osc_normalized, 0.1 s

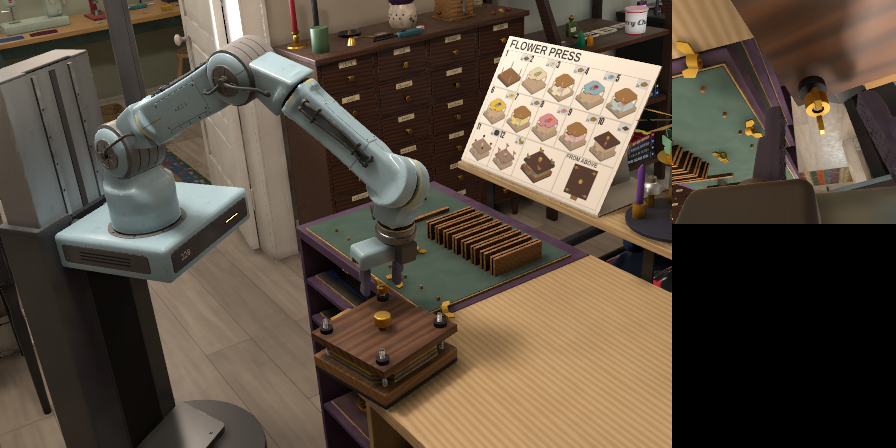R 664 -93 107, -14 9 -99, -59 -81 1, 52. Base. Camera 1143 -1207 788, -42 80 -42, 90 42 -10

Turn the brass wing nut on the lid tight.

[0.009, -0.002, 0.002, -0.050, -0.046, -0.106, -0.43, 0.000, 0.000, 0.000]
